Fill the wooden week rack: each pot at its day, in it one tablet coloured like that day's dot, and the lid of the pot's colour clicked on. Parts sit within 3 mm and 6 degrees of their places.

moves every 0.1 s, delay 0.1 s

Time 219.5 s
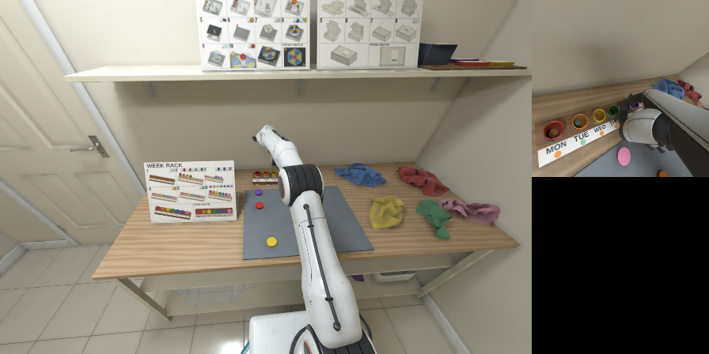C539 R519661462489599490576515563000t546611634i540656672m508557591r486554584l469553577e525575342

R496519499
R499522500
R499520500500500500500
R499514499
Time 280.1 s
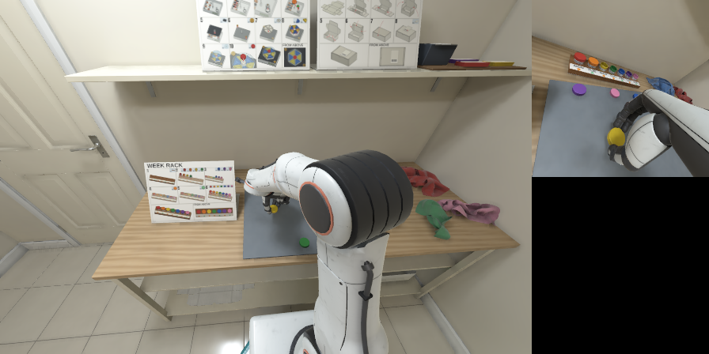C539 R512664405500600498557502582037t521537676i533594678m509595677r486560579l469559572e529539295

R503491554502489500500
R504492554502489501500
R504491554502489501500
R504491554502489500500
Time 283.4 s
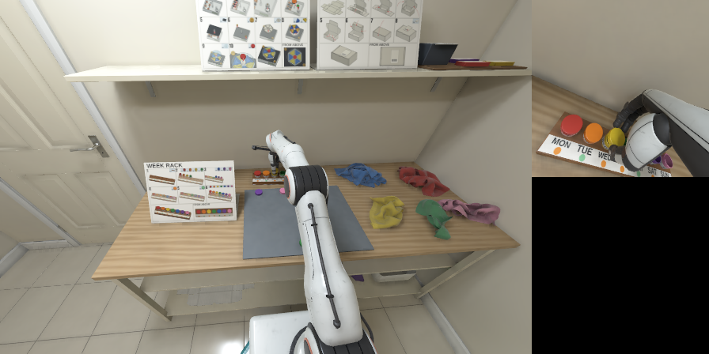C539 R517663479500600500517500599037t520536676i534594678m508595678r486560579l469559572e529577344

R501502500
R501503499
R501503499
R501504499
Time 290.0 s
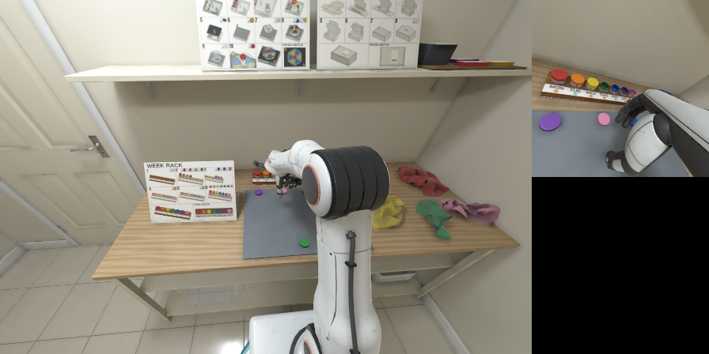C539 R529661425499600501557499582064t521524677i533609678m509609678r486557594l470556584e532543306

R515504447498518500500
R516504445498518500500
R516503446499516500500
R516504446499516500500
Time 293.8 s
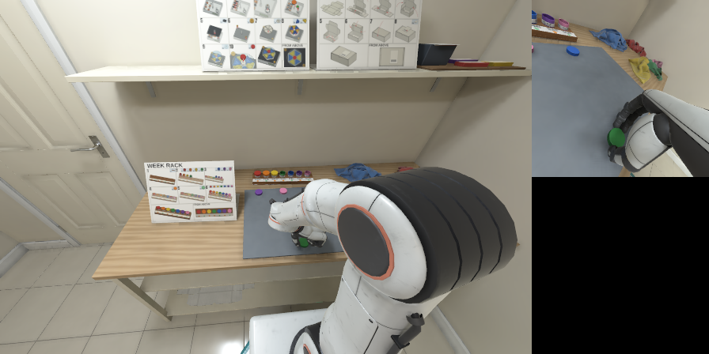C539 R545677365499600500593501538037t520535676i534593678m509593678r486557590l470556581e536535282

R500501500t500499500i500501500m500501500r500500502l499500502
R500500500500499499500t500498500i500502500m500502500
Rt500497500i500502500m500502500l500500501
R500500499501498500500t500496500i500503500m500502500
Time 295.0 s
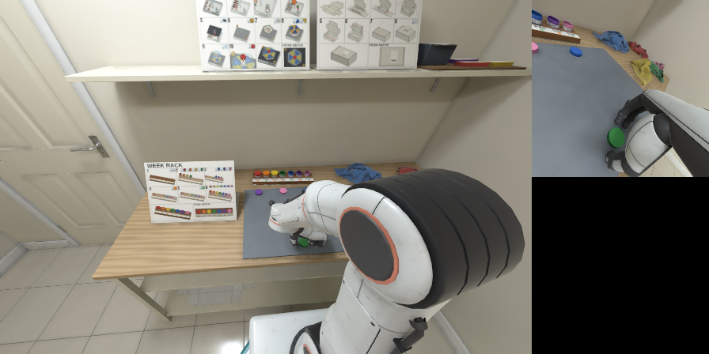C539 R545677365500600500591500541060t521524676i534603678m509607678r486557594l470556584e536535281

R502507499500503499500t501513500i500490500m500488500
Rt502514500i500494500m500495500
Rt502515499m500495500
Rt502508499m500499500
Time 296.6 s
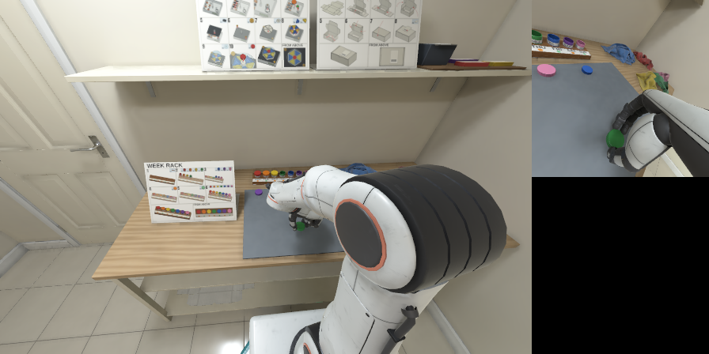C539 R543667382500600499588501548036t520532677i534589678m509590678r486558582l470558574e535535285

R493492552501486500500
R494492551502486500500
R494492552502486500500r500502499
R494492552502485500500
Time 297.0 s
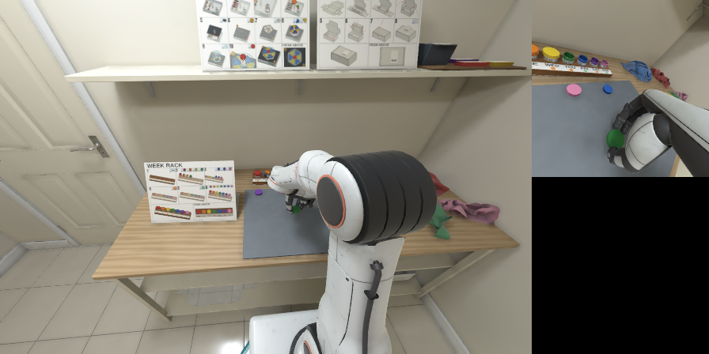C539 R540664404500600499576501564036t520532677i534589678m509590678r486559580l469559572e534538297

R494492551501485500500
R493492551502485501500
R493492552502485501500
R494492550502486500500
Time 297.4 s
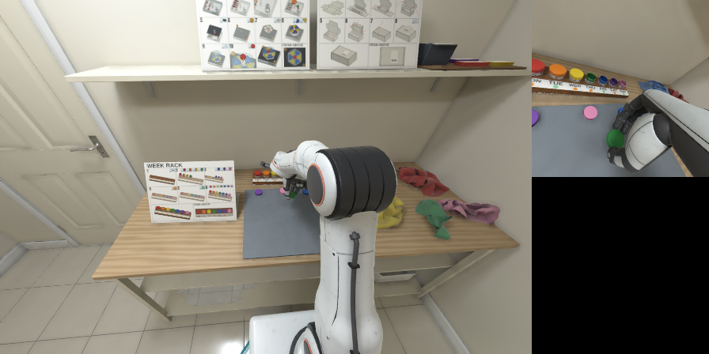C539 R537661427500600498560501580036t520532677i534589678m509590678r486561580l469559572e534544309

R494492547502487500500
R495492545502487501500
R495492544502488501500
R495493545502489501500
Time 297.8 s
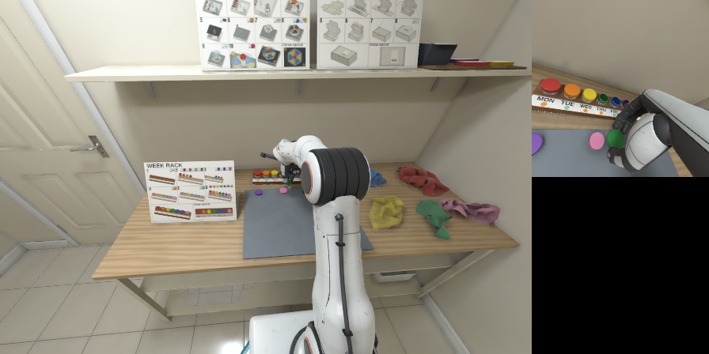C539 R534659448501600498543501590036t520532677i534589678m509590678r486561580l469559572e534552322

R494493544502491501500
R494493543502492500500
R495494539502493500500
R496499533502495501500
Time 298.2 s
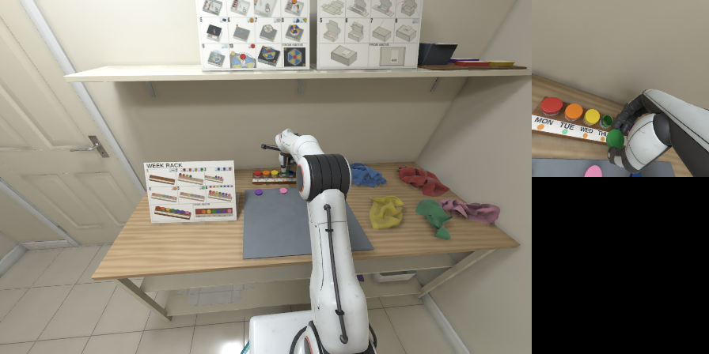C539 R531656467501600498529501596036t520532677i534589678m509590678r486561580l469559572e534563334

R497505526502497501500
R498512516
R499516508
R500514502
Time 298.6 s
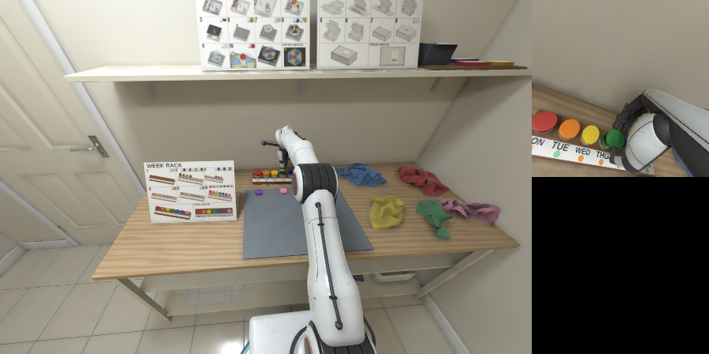C539 R530659478500600499524501597036t520532677i534589678m509590678r486561580l469559572e534575343

R500508500
R501503499
hold
hold
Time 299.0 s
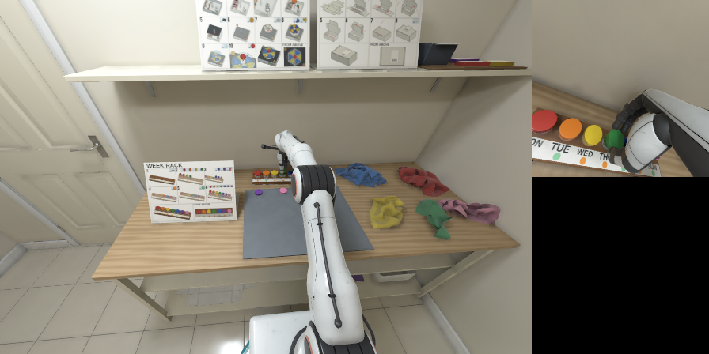C539 R530663479500600500524500597036t520532677i534589678m509590678r486561580l469559572e534577344

R500499499
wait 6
R500498498
hold
hold
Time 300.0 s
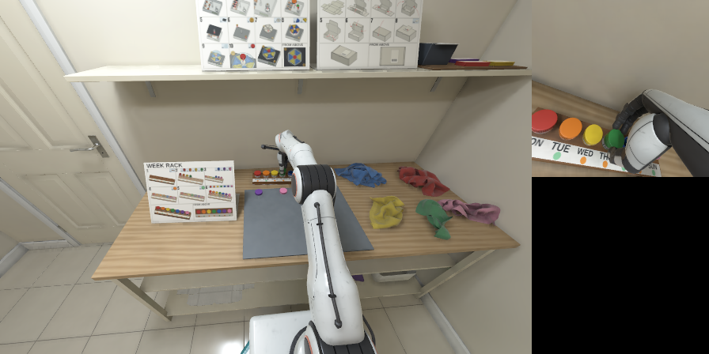C539 R530663479500600500524500597036t520532677i534589678m509590678r486561580l469559572e534576344

hold
R502501503
R503504505
R503506504
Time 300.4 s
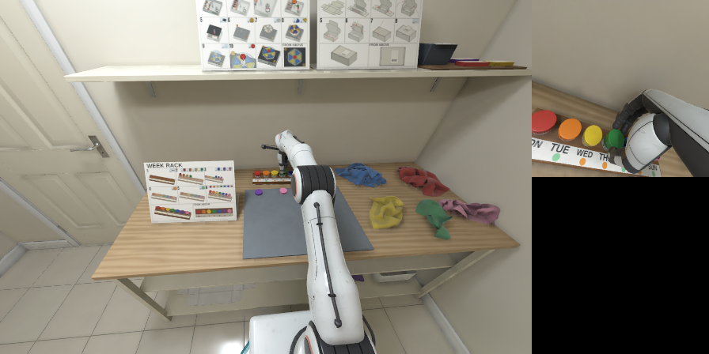C539 R530664480500600500524500597036t520532677i534589678m509590678r486561580l469559572e534577344

R501504501
R501501499
hold
hold
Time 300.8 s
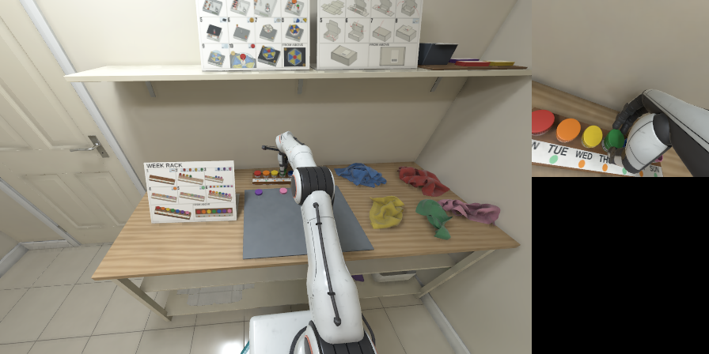C539 R530666481500600500524500597036t520532677i534589678m509590678r486561580l469559572e534579346

R500499499
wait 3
R500500499
R500502499
R500503499
R500504499
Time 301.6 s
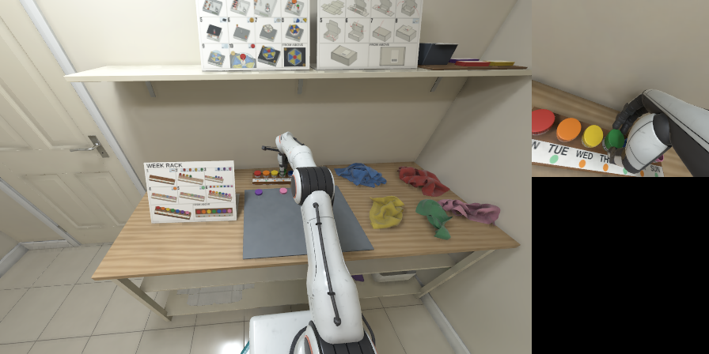C539 R530667481500600500524500597036t520532677i534589678m509590678r486561580l469559572e534579346

R500504499
R500504499
R501503499
R501502499
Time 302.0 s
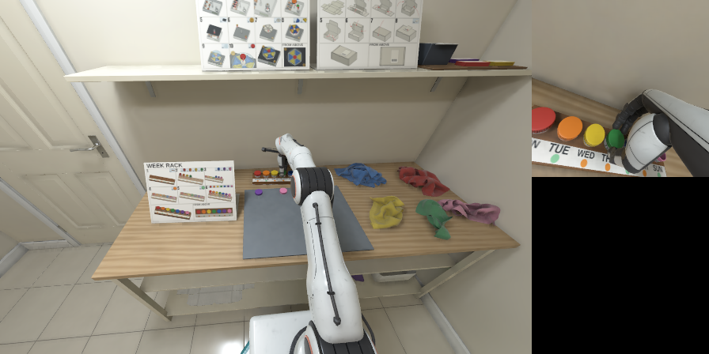C539 R530669481500600500524500597036t520532677i534589678m509590678r486561580l469559572e534580346

hold
hold
R500500499500499500500t500504499i500497499m500498499
Rt500499500i500499500m500499500
R500499499500499500500i500501500m500501500
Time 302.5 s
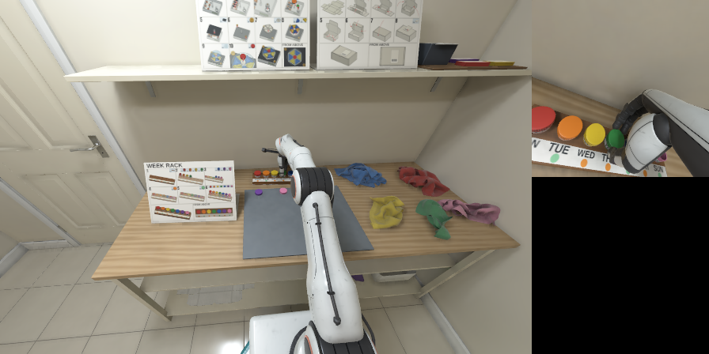C539 R530669481500600500523500597037t520531677i534589678m509590678r486561580l469559572e534580346

R500499499500498500500t500499500i500502500m500502500
Rt500499500i500503500m500503500
R501499499500499500500t500498500i500503500m500503500
R501495499t501493500i500512500m500512500r500499502l500498504
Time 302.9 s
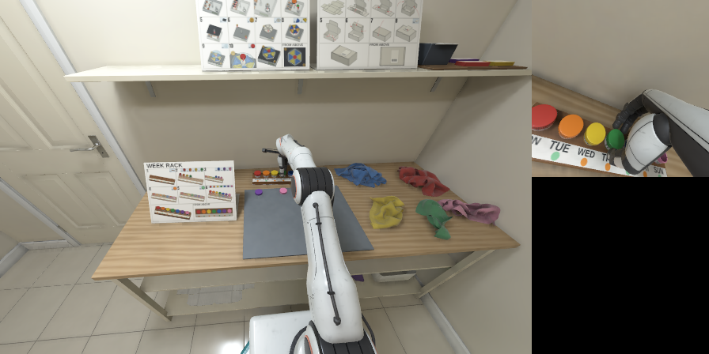C539 R530669481500600500521500598041t520529677i534591678m509592678r486561580l469559572e534580346

R501491499t501493500i500514500m500514500r500497509l500498505
R500487499t501497500m500510500r500499507l501498508
R500486497t501502500r500499503l501499506
R498488489t501503500r500500503l500500504
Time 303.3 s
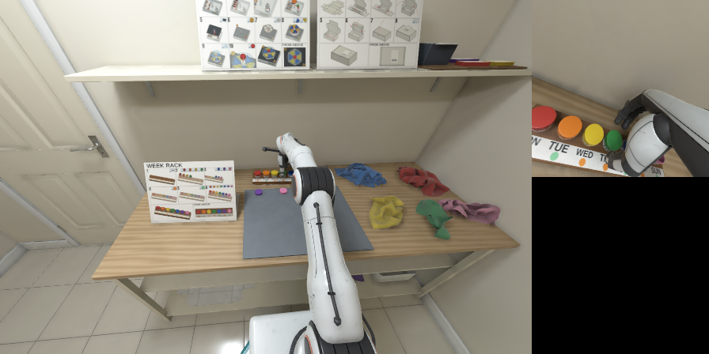C539 R530667481500600500521500598061t520523677i534605678m509605678r486558587l469557578e535579346

R496493480l500500502
R494498474t500501500r500500503l501500502
R495503476t500501500r500500503l501500502
R497506485l501499502
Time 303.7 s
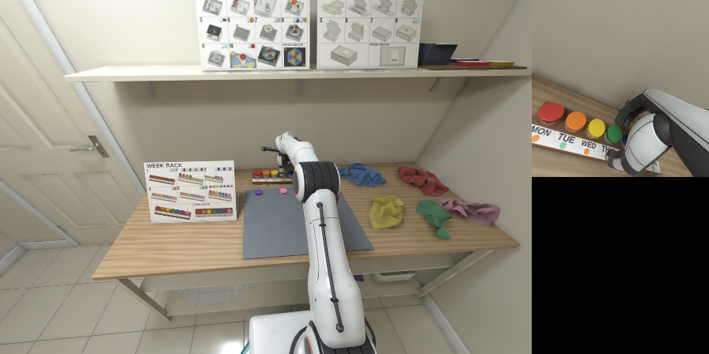C539 R529664474500600501521499598059t521526677i534606678m509606678r486558590l469556582e534570340

R499507495r500499502
R500509499r500499502
R500511499
R501515498
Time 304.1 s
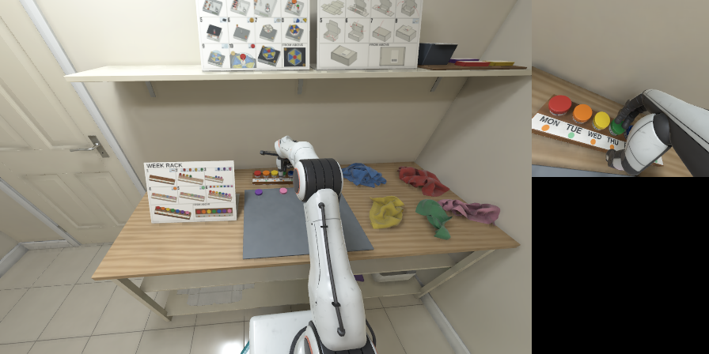C539 R528666471500600501521499598058t521527677i534606678m509605678r486557593l470555585e534568338

R501520498i500501500m500502501
R500519497
Ri500505501m500505502
Rm500506502
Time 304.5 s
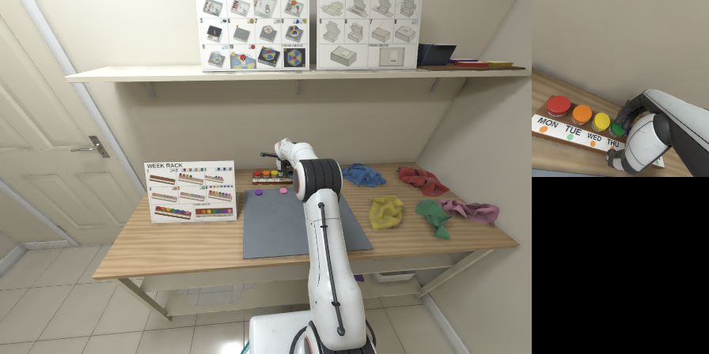C539 R528667472500600504521496598054t521527677i533602677m509602676r486557594l470555585e534568339

Ri500506501m500507503
Ri501507502m501508503
R501518496i501507502m501509503
R501516496t500498500i501510502m501512503
R500503498t500497500i501512501m501513503
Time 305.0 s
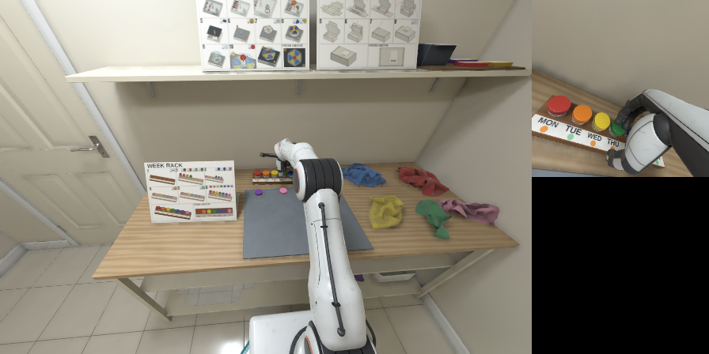C539 R528667472500600505521495598055t521527677i533603677m509603677r486557594l470555585e534568339

R500488500i501513501m501513503
R503479500496501501500i501509501m501510502
R506476496498502501500i500498500m500499500
R513485489499504500500i499494500m499494499
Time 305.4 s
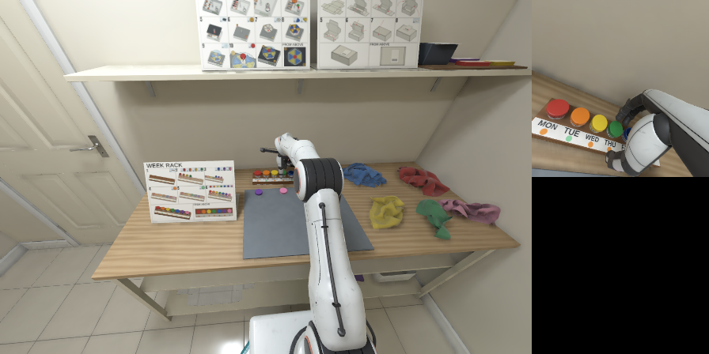C539 R528661471500600500522500598071t521524677i534616679m510617680r486557594l470555585e534568338

R521496483500506500500i499494499m499493498
R531504476500508500500
R539505470500511500500
R541505468500512500500m500499500
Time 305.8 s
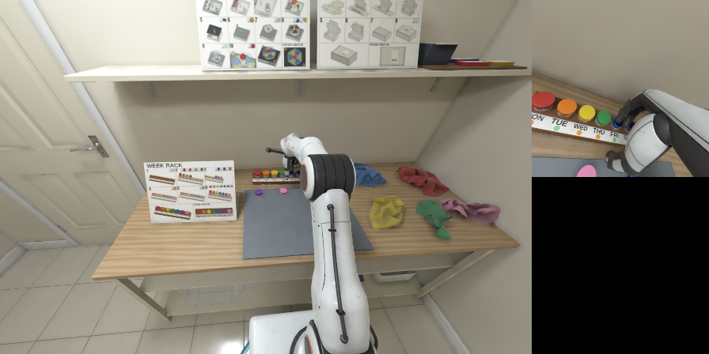C539 R539661463500600501532500595065t521524677i533609678m509610678r486557594l470555585e536561332

R541506469499512500500
R536506472499510499500
R531506476499509499500
R524507481499507499500
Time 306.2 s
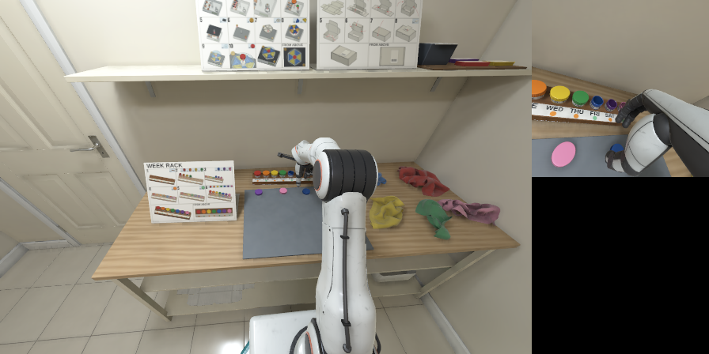C539 R555663450500600501547499588064t521524677i533609678m509609678r486557594l470555585e541554325

R517509486499504499500
R510514492499502499500
R505519496
R502517498500501500500
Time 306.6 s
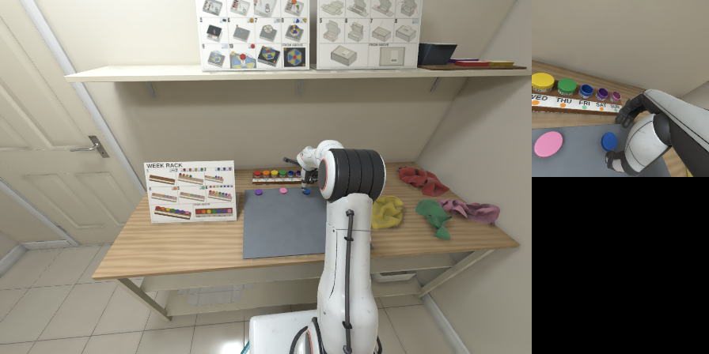C539 R562668446500600500553500585064t521524677i533609678m509609678r486557594l470555585e543553323

R500510499
hold
hold
R500499499
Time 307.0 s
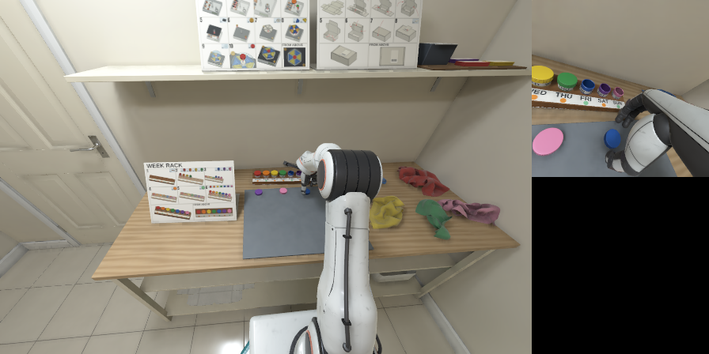C539 R562673445500600500553500585064t521524677i533609678m509609678r486557594l470555585e543554325

hold
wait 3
R500506501t500505500i500495500m500495500
R501512501t500511500i500489500m500489500
R501515501t500512500i500488500m500488500
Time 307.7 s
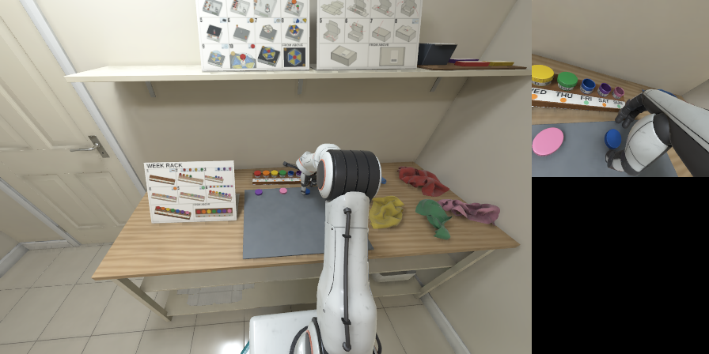C539 R562675446500600500553500585058t521526677i533606678m509606678r486557594l470555585e543555326

R501511500t500511500i500488500m500488500
R500506499t500509500i500495500m500495500
Rt500499500i500495500m501500500
Rt500502499i500499500m500498499
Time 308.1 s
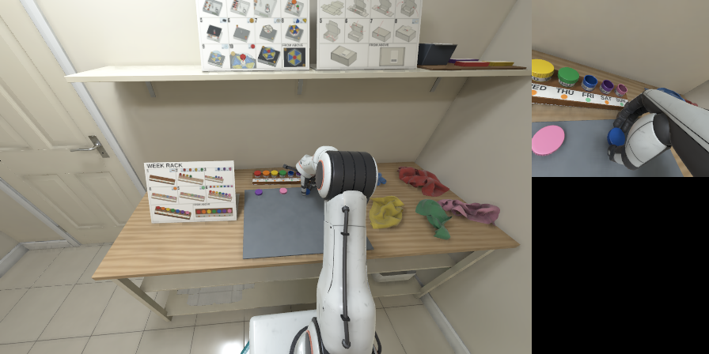C539 R562678446500600500553500585038t521536677i534595678m509595678r486557594l470555585e543557328

Rt501505498i500497499m500495498r500500497l500501497
Rt501508499r500500496l501500496
R500503498t501508499i499497499m500496499r500500496l501501496
Rr500500496l501501496
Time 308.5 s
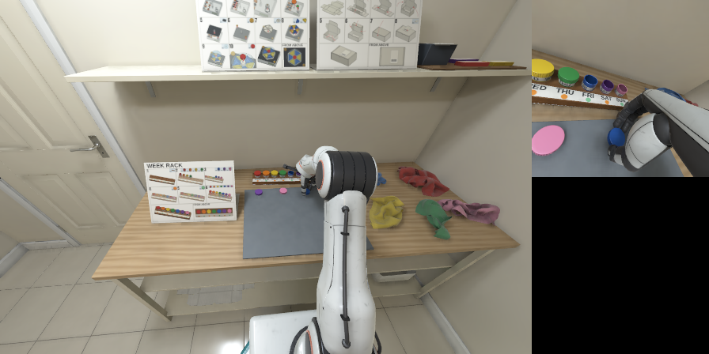C539 R562678446499600500553500585037t521536677i534594678m509594678r486557590l470556581e543557328

R500502498r500500496
R500494499r500501496l500501497
R500486500500499499500r500501496l500501497
R498477503500498499500
